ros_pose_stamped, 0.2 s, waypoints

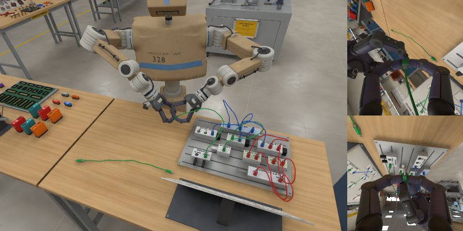R 461 21 182, 15 60 -78, -97 25 0, 6, tips 0 -12 129, 0 11 130. L 467 17 190, 31 -79 -53, 15 60 -79, 10, tips 0 15 130, 0 -12 131. Base. Camera 1184 48 871, -73 -3 -68, -1 100 -4
right_pose: {position: {x: 0.4611, y: 0.0205, z: 0.1823}, orientation: {x: -0.577, y: 0.748, z: 0.202, w: 0.259}}
right_gripper: {position: 0.0065}
right_thumb: {thumb_x: 0.0000, thumb_y: -0.0124, thumb_z: 0.1290}
right_index: {index_x: 0.0000, index_y: 0.0107, index_z: 0.1297}
left_pose: {position: {x: 0.4673, y: 0.0171, z: 0.1898}, orientation: {x: -0.007, y: 0.876, z: -0.450, w: 0.176}}
left_gripper: {position: 0.0099}
left_thumb: {thumb_x: 0.0000, thumb_y: 0.0145, thumb_z: 0.1301}
left_index: {index_x: 0.0000, index_y: -0.0119, index_z: 0.1308}
base: {forward: 0.0000, left: 0.0000, turn_left: 0.000}

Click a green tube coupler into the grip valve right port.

right_pose: {position: {x: 0.4608, y: 0.0211, z: 0.1826}, orientation: {x: -0.577, y: 0.747, z: 0.203, w: 0.259}}
right_gripper: {position: 0.0039}
right_thumb: {thumb_x: 0.0000, thumb_y: -0.0135, thumb_z: 0.1291}
right_index: {index_x: 0.0000, index_y: 0.0116, index_z: 0.1298}
left_pose: {position: {x: 0.4674, y: 0.0157, z: 0.1890}, orientation: {x: -0.007, y: 0.875, z: -0.450, w: 0.176}}
left_gripper: {position: 0.0000}
left_thumb: {thumb_x: 0.0000, thumb_y: -0.0018, thumb_z: 0.1190}
left_index: {index_x: 0.0000, index_y: 0.0148, index_z: 0.1119}
base: {forward: 0.0000, left: -0.0005, turn_left: 0.001}
